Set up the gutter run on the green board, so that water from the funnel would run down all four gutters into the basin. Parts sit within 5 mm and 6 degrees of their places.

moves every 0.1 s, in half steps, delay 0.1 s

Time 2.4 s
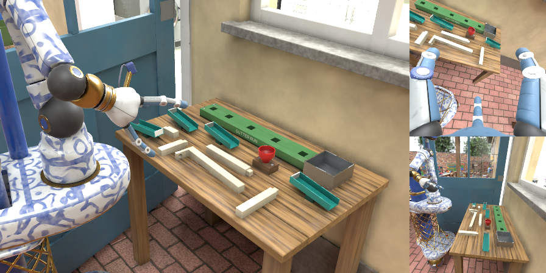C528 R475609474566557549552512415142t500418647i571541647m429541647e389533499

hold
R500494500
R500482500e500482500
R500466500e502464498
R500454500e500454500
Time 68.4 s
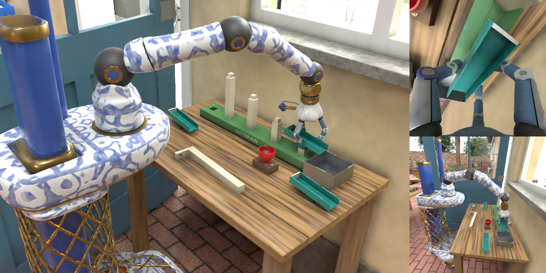C528 R594671569511599512576484563062t500459647i532520646m468520646e522571532

Rt500490500i514506500m486506500
Ri508504500m492504500
hold
hold
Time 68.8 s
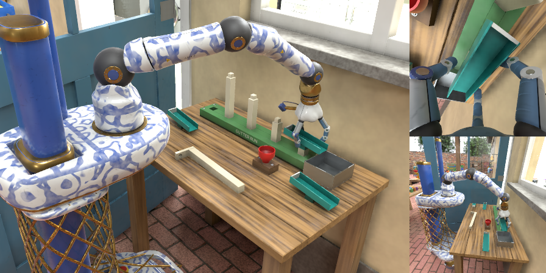C528 R594671569511599512576484563086t500449647i544526647m456526647e522571532

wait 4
R502482502
R504464504
R506454504
R506454498t500501500i499499500m501499500
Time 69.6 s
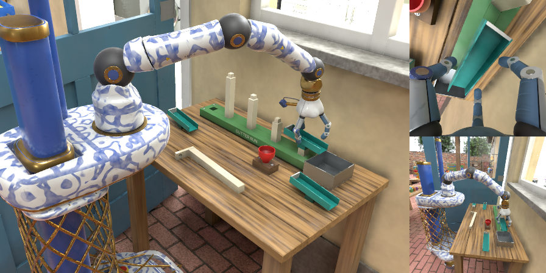C528 R595665570511599512576484563086t500449647i544525647m456526647e521568532

R505464474500500502500
R500478448500502502500
R497488416498504502500
R494494396498504500500
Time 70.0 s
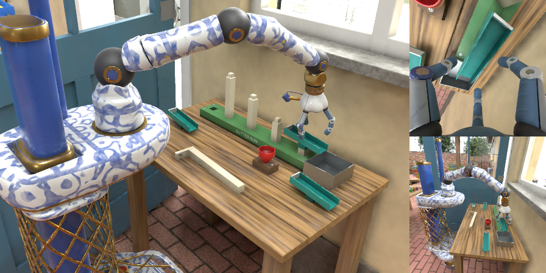C528 R595660560510599511577485562084t500450647i543525647m456525647e520563526

R494498384500506498500
R491504382500506498500e491476424
R486518385502504496500
R484530389504500494500
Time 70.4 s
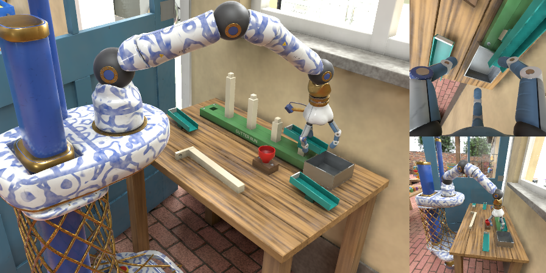C528 R593661536513599511579483559084t500450647i543525647m456525647e518557510

R482544395504498494500
R484552405502498496500
R489550430
R494542456500498498500
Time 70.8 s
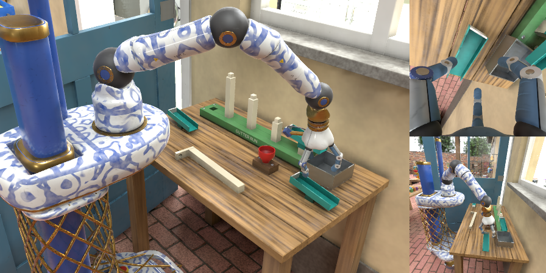C528 R590671516516598513577479560084t500450647i543525647m456525647e516560497

R499526480
hold
R500500500
hold
hold
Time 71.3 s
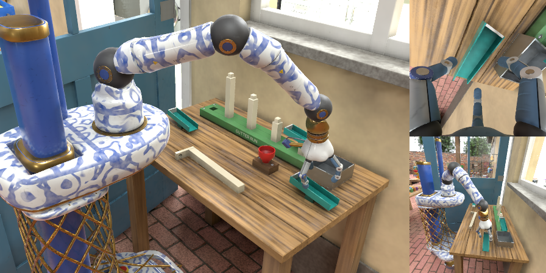C528 R590674514516598514577479560084t500450647i543525647m456525647e517562496

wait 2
R502518504
R506538506500502500500
R508546508
R506540506
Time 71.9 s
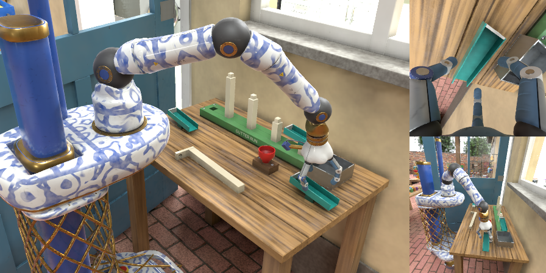C528 R591679515516598513577479560084t500450647i543525647m456525647e519567497

R504534504
R504530502
R502518502
R502506500500500498500
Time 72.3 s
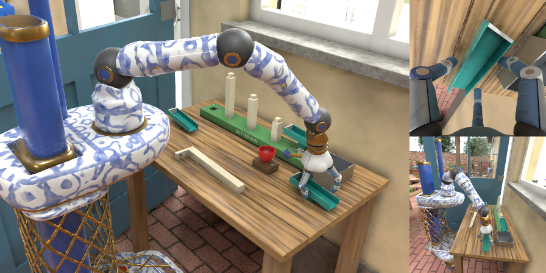C528 R592687515516598513577479560084t500450647i543525647m456525647e520572498

hold
Rt500503500i498499500m502499500
R500498500t500508500i493496500m507496500
Rt500512500i490494500m510494500
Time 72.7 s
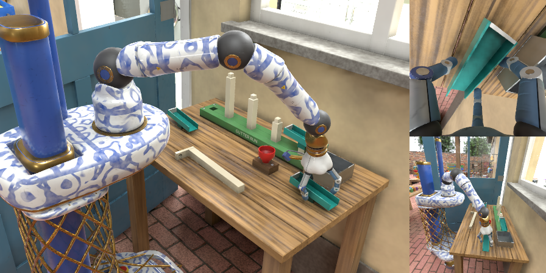C528 R592687515517598513577478560082t500451647i542524647m457524647e520572498

Rt500512500i489494500m510494500
Rt500502500i498499500m502499500
Rt500503499i496497499m504497499
R500498500t500504498i495496498m505496498
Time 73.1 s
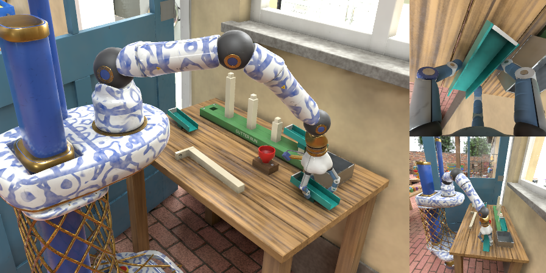C528 R592687515517598513577478560065t500459647i534521647m465521647e520572498

R500486500t500508498i493495498m508495498
R500472500
R500460500t500507499i495496499m505496499
R500456500
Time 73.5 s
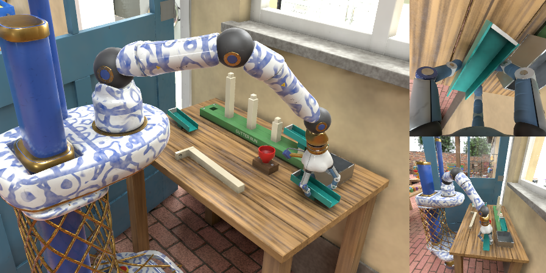C528 R592683515517598513577478560059t500460646i531520646m470520646e519568497

R500456500
R500460500
R500476500
R500490500
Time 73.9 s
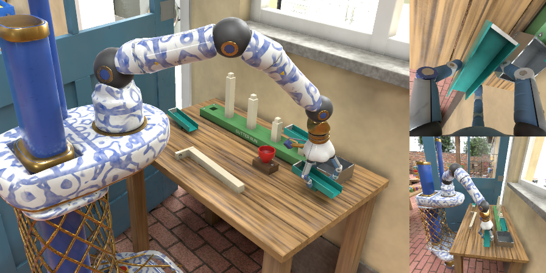C528 R592674515517598513577478560059t500460646i530520646m470519646e518563497

hold
hold
hold
R497484522
R492468546498500500500
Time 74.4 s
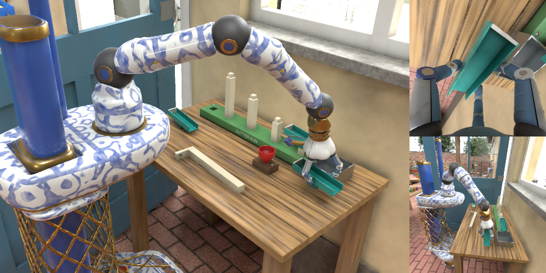C528 R592674516517598513577478560059t500460646i530519646m470519646e517562498

R487452574
R484444591496502502500
R484440603
R482438607496500502500
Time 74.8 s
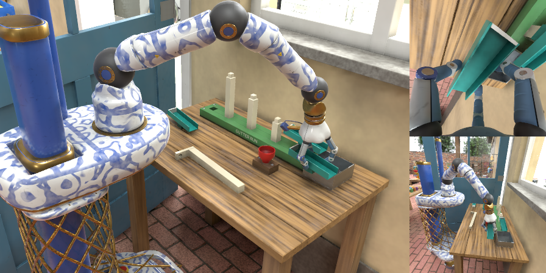C528 R590665529517598512577479560059t500460646i530519646m470519646e516554506

R482438605
R480440607498500502500
R476452609498498504500
R472464613500496504500
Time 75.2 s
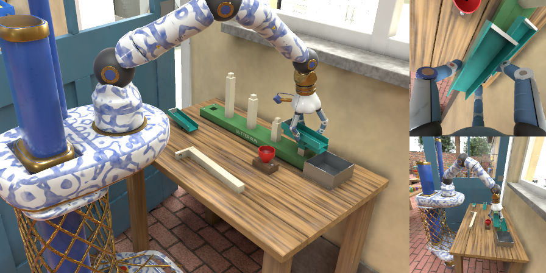C528 R585651554516598510578482560059t500460646i530520646m470519646e511545524

R467480617502496504500e494500552
R465492617502496504500
R466502615502496504500
R468510607502496502500
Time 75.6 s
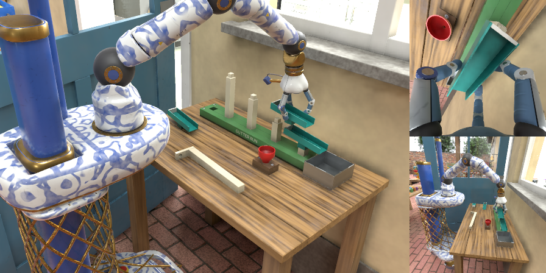C528 R578648579512599510576484562059t500460646i530520646m470519646e510546536

R475518583502496502500
R482520557
R491514530
R496504510502500500500
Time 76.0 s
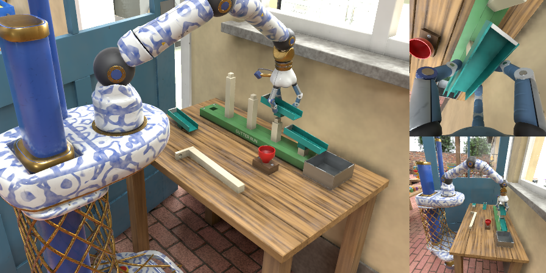C528 R573651595511599511575485564059t500460646i530520646m470519646e510550544

hold
hold
hold
hold
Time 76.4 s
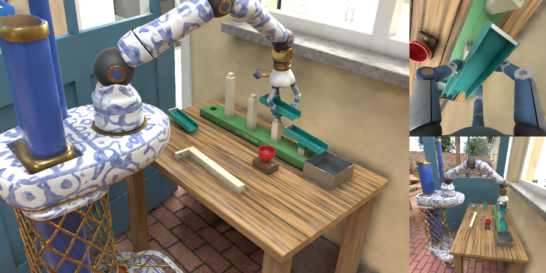C528 R573652595511599512576484564059t500460646i530520646m470519646e510550543

hold
R500506496
R498512494
R498516496
R500514500
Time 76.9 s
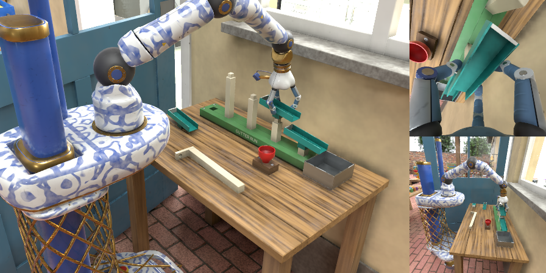C528 R573654594510599512576484564059t500460646i530520646m470519646e511551543

R500512500
R500510500
hold
R500502500
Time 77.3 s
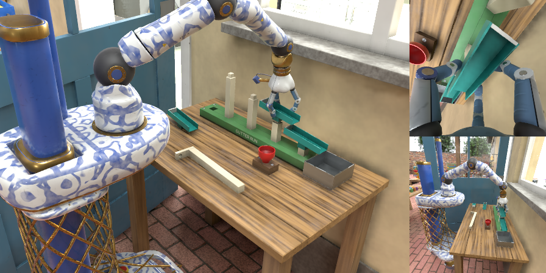C528 R573656594510599512576484564059t500460646i530519646m470519646e511552544

hold
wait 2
R498508500
R498516500
R500514500t500503500i501498500m499499500
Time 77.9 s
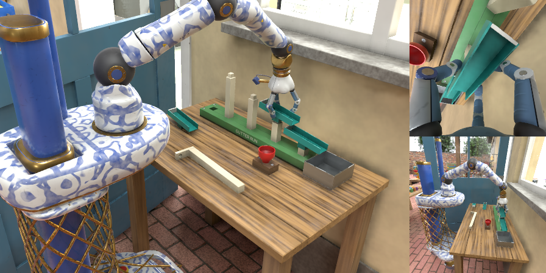C528 R573658594510599512576484564059t500460646i530519646m470519646e511553544

Rt500495500i508503501m491503501
Rt500490500i513506501m487506501
Rt500490500i513506500m487506501
R500500500m492504500
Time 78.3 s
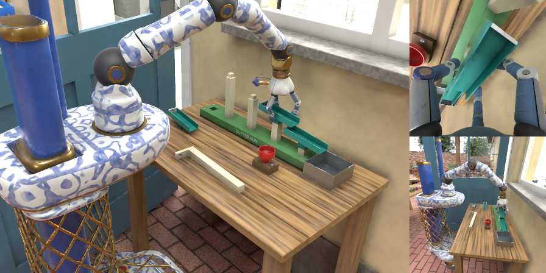C528 R573658594510599512576484564080t500451647i541524647m459524647e512553544

Rt500498500m497501500
Ri501500500
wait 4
R502480502
R504460504
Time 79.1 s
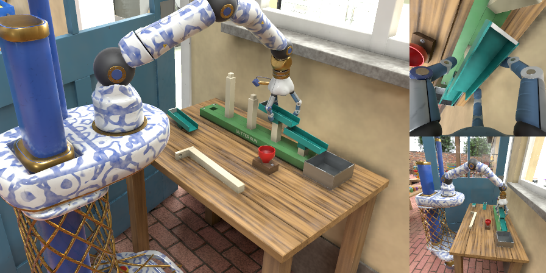C528 R573658594510599512576484564086t500449647i544526647m456525647e511553544

R502450508
R492454512500502500500
R465462523502502498500
R433472531504502498500
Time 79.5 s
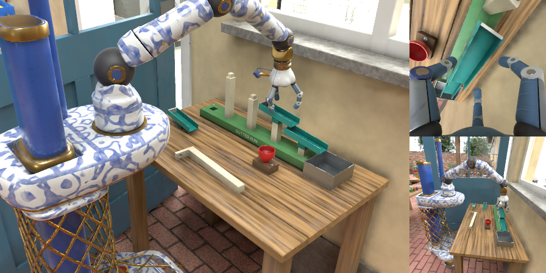C528 R572649596511599512576484563086t500449647i544526647m456525647e508547544

R406478540506502498500
R392482544508504496500
R384488548510504496500
R382492548510504496500
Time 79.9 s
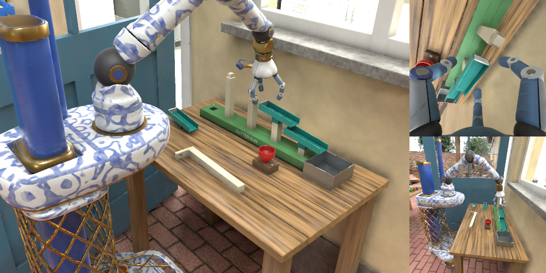C528 R552644605514598517577479560086t500449647i544526647m456525647e496534547

R382502546510504498500
R382514546510504498500
R384532544508504500500
R390546542
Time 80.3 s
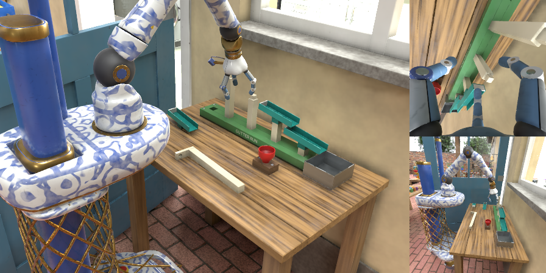C528 R531645614517596523578473557086t500449647i544526647m456525647e486528551

R396556540502500504500
R400558540500500504500
R400558540498500504500
R398558542498500504500
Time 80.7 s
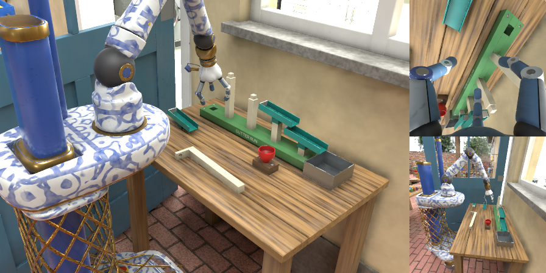C528 R506658624515596524579474555086t500449647i544525647m456525647e474532568

R400560542498498504500
R406560540498498504500
R425556533
R447546526498500502500
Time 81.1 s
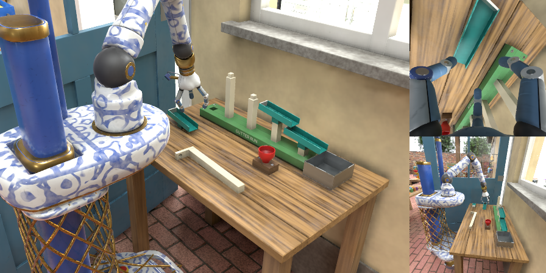C528 R485670632512597522579477557086t500449647i544525647m456525647e463540581

R473526513
hold
hold
hold
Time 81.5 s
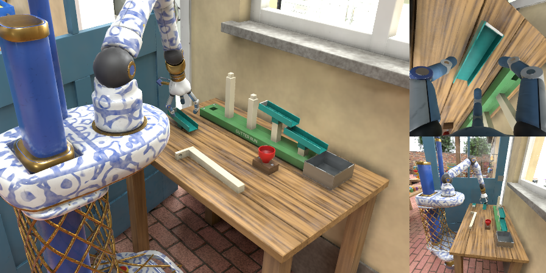C528 R480675635512597521580478556086t500449647i544525647m456525647e461542584

hold
hold
hold
R502518506502500500500
R504536510
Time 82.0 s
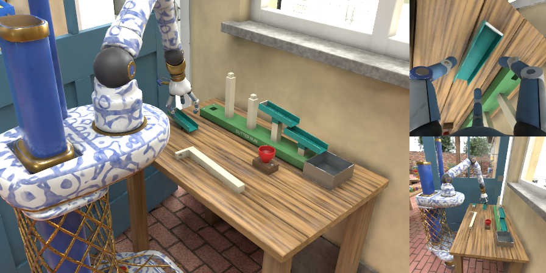C528 R480675635511597522580478556086t500449647i544525647m456525647e461542584

R506542512502500500500
R506538508
R504532506
R504528506
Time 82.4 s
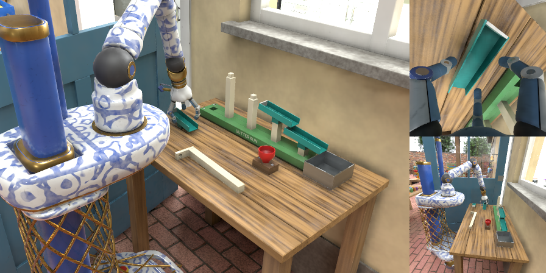C528 R481684637511597522580478556086t500449647i544525647m456525647e462549588

R502518504
hold
hold
Rt500503500i498499500m502499500
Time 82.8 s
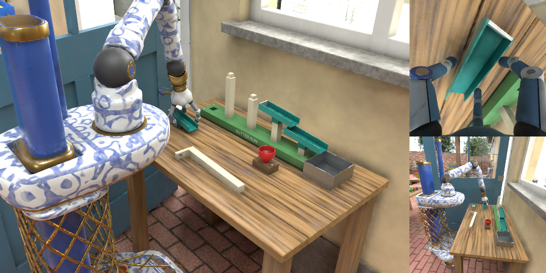C528 R482687638511597523580477556086t500449647i544525647m456525647e462552590

Rt500508500i493496500m507496500
Rt500512500i490494500m510494500
Rt500512500i490494500m510494500
Rt500501500i499499500m502499500
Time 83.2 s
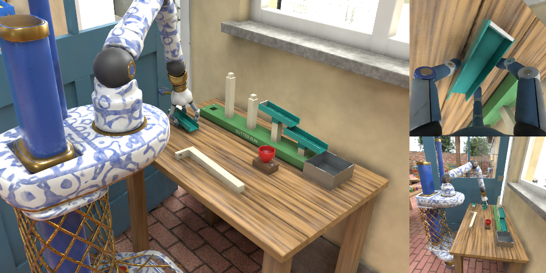C528 R482687638511597523580477556067t500459647i536521647m464521647e462552590

Rt500503499i496497499m504497499
R500496500t500505498i494496498m506496498
R500486500t500507498i492495498m507495498
R500472500t500507499m506496499
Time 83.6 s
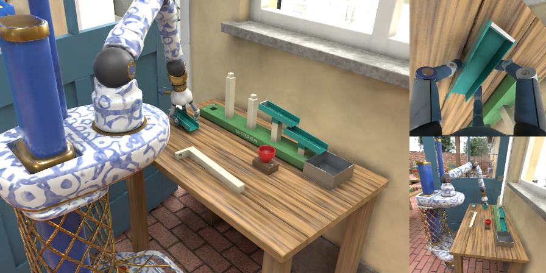C528 R482686638511597523580477556061t500459646i532520646m468520646e462552589

R500460500
R500456500
R500456500
R500460500
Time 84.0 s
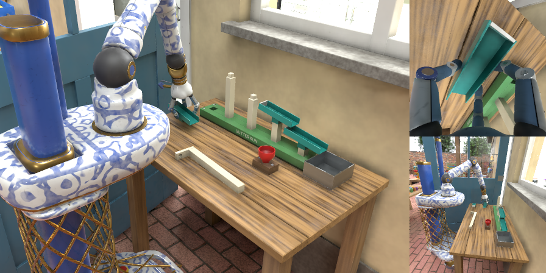C528 R482677637512597523580477556059t500459647i531520645m470519646e462545586

R500476500
R500492500
hold
hold
R500498500
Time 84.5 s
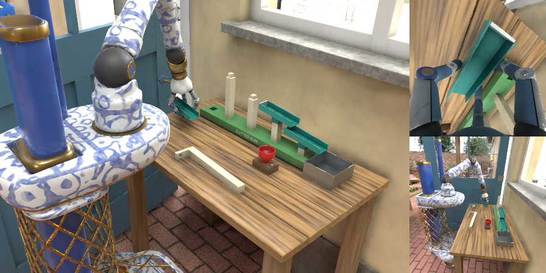C528 R482674638511597523580477556059t500459647i531520645m470519646e462543584

hold
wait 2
R518478497
R538454491e535472463
R563430484
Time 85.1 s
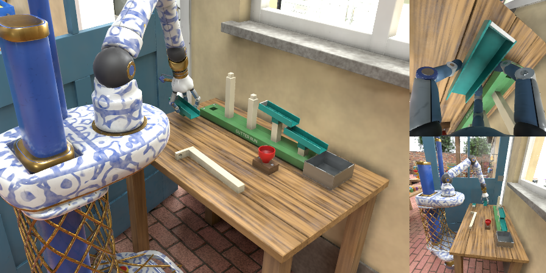C528 R485670637512597523580477556059t500459647i531520645m470519646e465540581

R579418483498500498500
R589410481496500498500
R591410481494500498500
R591410479494502498500
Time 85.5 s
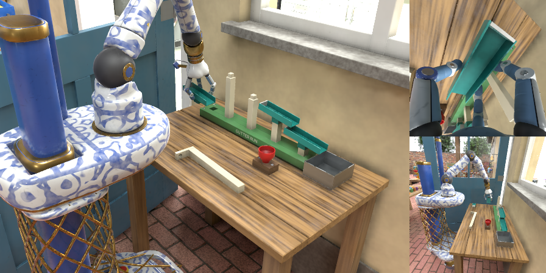C528 R503652633513597521579477557059t500459647i531520645m470519646e474532568

R591412477496500498500
R595416476496498500500
R599426472496496502500
R607448468498496504500
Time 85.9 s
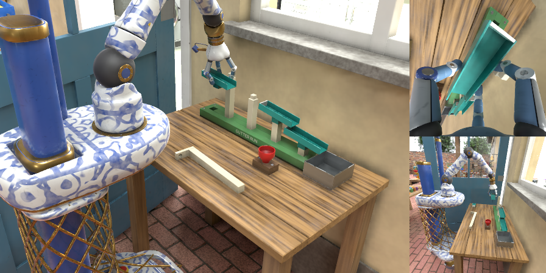C528 R523634628513598518578479558059t500459647i531520645m470520646e480528558

R611474468502494506500
R615504470502494508500
R607524472502494508500
R579538481502496506500
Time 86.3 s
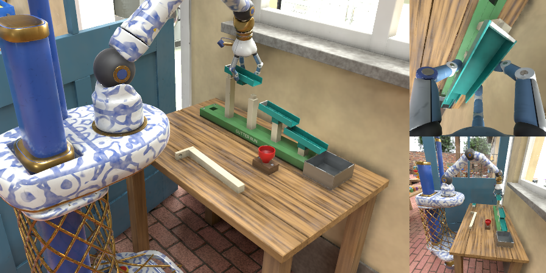C528 R546633621507598519577483562059t500459647i531520645m470520646e494536553

R549540488502498502500
R522526495
R506510498
hold
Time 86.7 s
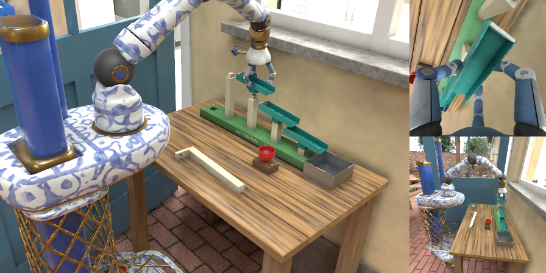C528 R552639620505598520576483562059t500459647i531520645m470520646e499542553

hold
hold
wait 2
R498506496
R496512494
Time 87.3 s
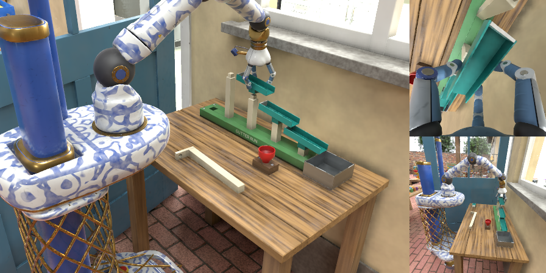C528 R552639620506598520577483562059t500459647i531520645m470520646e499542553

R496514494
R498514498
R500512500
R500510500
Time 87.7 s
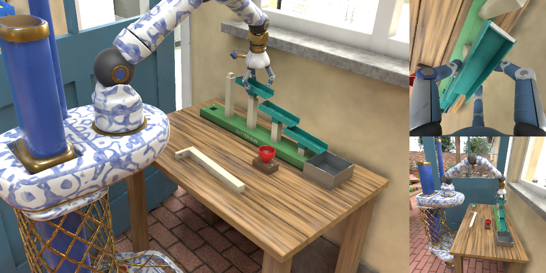C528 R552643619506598520577483562059t500459647i531520645m470520646e500542553

R500506500
hold
hold
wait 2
R500508500
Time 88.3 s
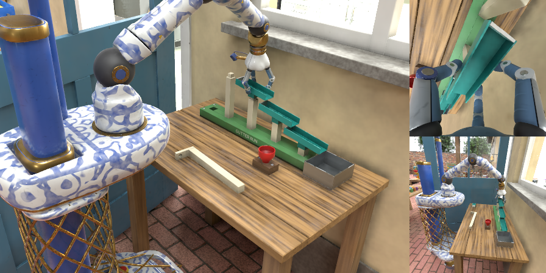C528 R552644619506598520577483562059t500459647i531520645m470520646e500543553

R500516500
R500514500t500502499i501499500m499499500
Rt500495500i508503501m491503501
Rt500490500i513506501m487506501
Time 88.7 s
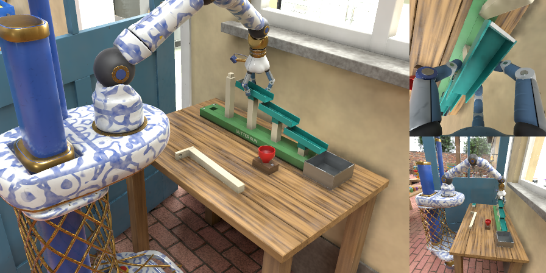C528 R552646619506598520577483562061t500459646i531520646m469520646e501544554

Rt500490500i513506501m487506500
Rt500494500i508504500
Ri503501500m497501500
Rm499500500
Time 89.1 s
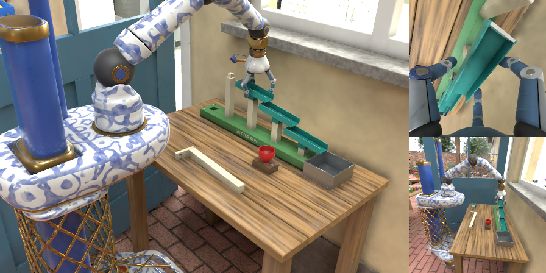C528 R552646619506598520577483562086t500449646i544526647m456526646e501544554

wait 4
R502482500
R506462502500498500500
R502450504500492500500
R492452504500484498500
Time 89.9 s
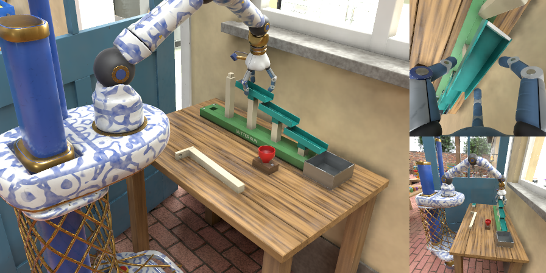C528 R552642619506598520576483562086t500449647i544526647m456526647e500543553

R462462505500468494500
R430474505500450490500
R404482504498436488500
R390486504496430488500
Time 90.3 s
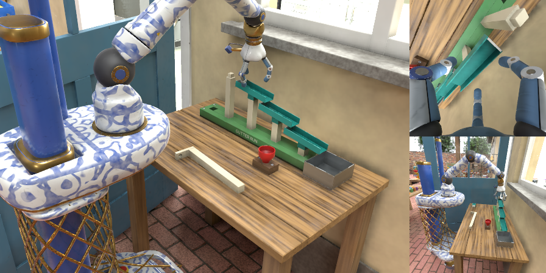C528 R543634621506597522555479581086t500449647i544526647m456526647e494533549

R386492504496428490500
R388496504494428490500
R392502504494426490500e476478489
R396508504494422488500e482484493
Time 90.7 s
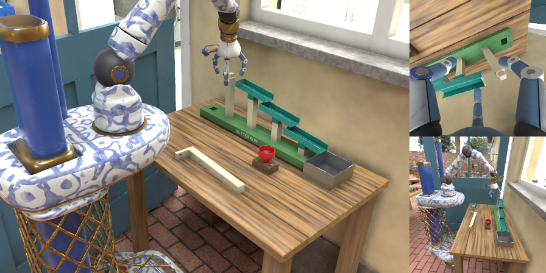C528 R519632621504598521505479598086t500449647i544526647m456526647e486526546

R402514502492420490500
R406518502492418490500
R412524503490418492500
R418528501488418494500
